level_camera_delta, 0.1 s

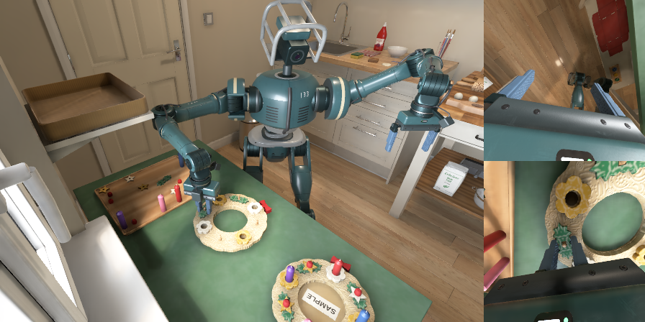R -134 670 656, 0 100 0, 95 0 -31, 25. L 536 469 732, 0 100 0, -100 0 -1, 110. Base. Camera 705, 0 58 82, 100 1 0

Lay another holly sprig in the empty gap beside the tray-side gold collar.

R500505500500500500491 B500500500
